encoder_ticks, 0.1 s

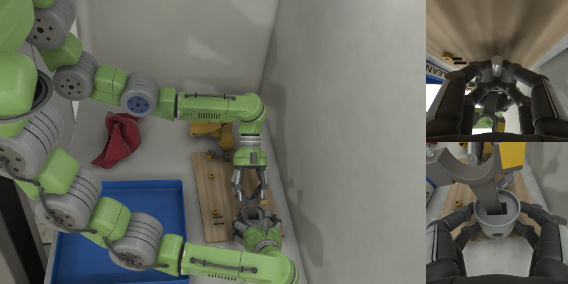R joints 18 23 15 56 106 -130 44, 581 -138 54, 6 85 -52, 100 -8 0, 60, tips 19 -38 146, 18 39 146, -18 35 146, -18 -35 146. L joints -9 17 47 30 78 -106 -140, 586 -65 57, -4 -70 -71, 100 -6 0, 10, tips 19 12 145, 18 -14 146, -18 -5 145, -18 5 145. Torso joints 678. Base. Camera 275 -760 1011, 18 69 -71, 98 -15 10
2249,2310,2222,2684,3253,567,2545,60,19,-38,146,18,39,146,-18,35,146,-18,-35,146,1940,2236,2579,2385,2935,839,456,10,19,12,145,18,-14,146,-18,-5,145,-18,5,145,678,0,0,2048

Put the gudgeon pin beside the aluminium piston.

2242,2308,2221,2686,3254,574,2543,45,19,-9,139,18,-2,132,-18,-5,131,-18,5,132,1930,2240,2570,2386,2935,855,452,0,18,-14,131,18,24,122,-18,29,121,-18,-29,121,678,0,0,2048
